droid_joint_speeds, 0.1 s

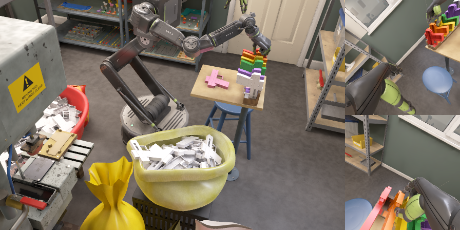R joints 73 4 -48 64 44 -78 35, 638 38 178, -6 23 -97, 97 22 -1, 24, tips 15 20 124, 16 74 125, 6 45 63, -10 43 56, -22 42 51. L joints 90 89 -59 132 85 -86 43, 366 340 261, 0 0 -100, -100 0 0, 96, tips 15 12 123, 21 -106 124, 4 -106 125, -13 -107 122, -28 -104 102. Torso joints 331. Base. Camera 899 -1493 975, -34 68 -65, 88 48 4

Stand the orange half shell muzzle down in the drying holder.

[-0.03, -0.01, -0.04, 0.03, -0.05, 0.00, 0.03, 0.90, 0.000, 0.000, 0.000, 0.000, 0.000, 0.000, 0.000, 0.000, 0.000, 0.000, 0.000, 0.000, 0.000, 0.000, 0.000, 0.00, 0.00, 0.00, 0.00, 0.00, 0.00, 0.00, 0.00, 0.000, 0.000, 0.000, 0.000, 0.000, 0.000, 0.000, 0.000, 0.000, 0.000, 0.000, 0.000, 0.000, 0.000, 0.000, 0.000, 0.000, 0.000, 0.00]
